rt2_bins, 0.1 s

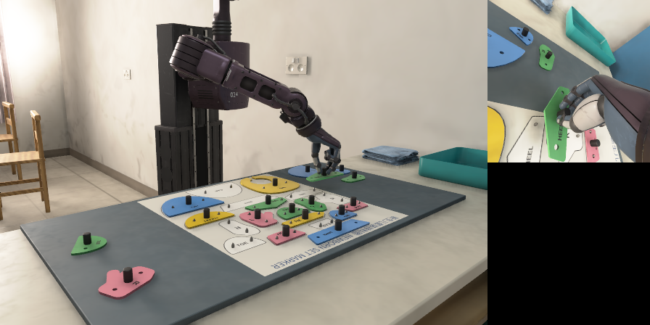R 526 -169 75, 0 0 -100, 63 77 0, 7, tips 13 28 105, 20 49 105, 5 48 106, -8 34 51, -18 34 46. Base. Camera 961 -1118 333, -58 79 -23, 81 59 0

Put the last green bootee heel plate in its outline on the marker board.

0 121 120 125 128 128 126 255 128 128 128 128 128 128 128 128 128 128 128 128 128 128 128 128 128 128
